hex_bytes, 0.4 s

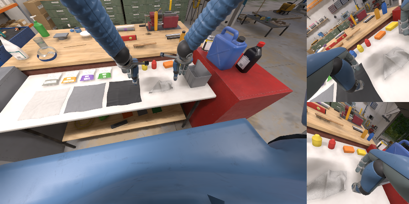R 186 537 651, 0 100 0, 36 0 93, 52, tips 27 36 198, 37 114 200, 7 114 200, -22 115 194. L -135 528 590, 0 100 0, 8 0 -100, 49, tips 27 -37 198, 37 -111 199, 7 -112 199, -22 -113 194. Camera 1474, 0 81 58, 100 0 0

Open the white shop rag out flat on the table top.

80282382F7FB7F5480ACC7F48168018007F38008007F18018008008009C67B184880A80F75CAF2800800800800800800800800800800800800
